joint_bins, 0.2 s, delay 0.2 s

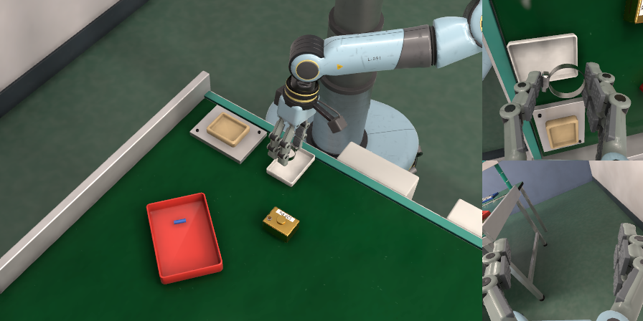R joints -2 43 43 -34 79 -104, 397 -490 154, 72 68 -10, 62 -71 -33, 104. L joints -26 42 109 28 -72 -36, 271 452 66, 15 13 -98, 77 60 19, 48. Torso joints 572. Camera 469 1239 1103, -8 -60 -80, -99 15 -1

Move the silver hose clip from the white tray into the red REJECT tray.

128 128 128 128 128 128 255 126 129 129 127 131 130 103 128
